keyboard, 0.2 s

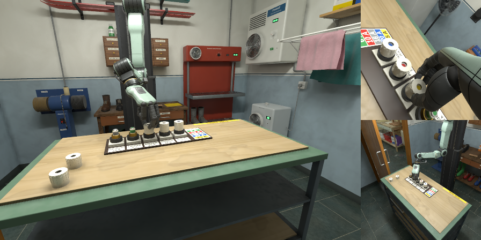R -140 209 694, 0 100 1, 72 1 -69, 32, tips 18 30 148, 32 80 150, 8 81 149, -13 49 73. Base. Camera 300, 0 27 96, 100 2 0

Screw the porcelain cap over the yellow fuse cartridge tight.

> e13 x15 thumb 0 1 -1 ring 0 1 -1
